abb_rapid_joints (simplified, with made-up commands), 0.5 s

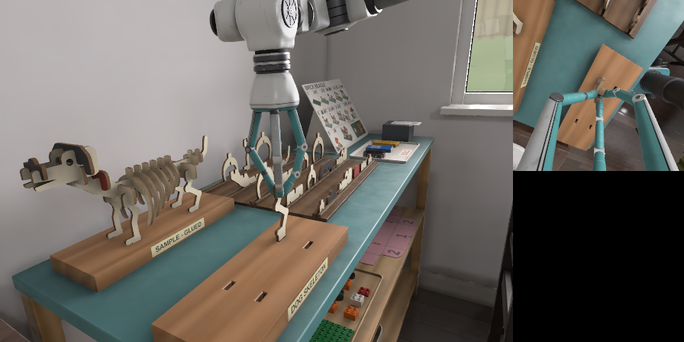R joints 79 43 -90 102 -99 84 90, 467 -121 129, -2 0 -100, -86 50 2, 4, tips 0 -7 199, 7 6 200, -7 6 199. Torso joints 456. Base. Camera 471 459 342, 6 -95 -29, -100 -4 -5
MoveAbsJ [78.8,42.6,-90.3,101.6,-99.3,84.5,89.8], v10, fine, tool0;
g_MoveTo 4.2;
Set_thumb [0.0,-6.7,199.0];
Set_index [7.4,6.1,199.5];
Set_middle [-6.6,6.4,199.1];
Set_torso [455.5];
Set_base [0.0,0.0,0.0];

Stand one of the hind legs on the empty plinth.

MoveAbsJ [78.2,42.5,-90.6,101.3,-99.8,83.8,89.7], v20, fine, tool0;
g_MoveTo 9.8;
Set_thumb [0.0,14.7,189.7];
Set_index [-0.3,-9.7,193.6];
Set_middle [1.2,-9.6,193.1];
Set_base [0.0,-0.3,0.0];
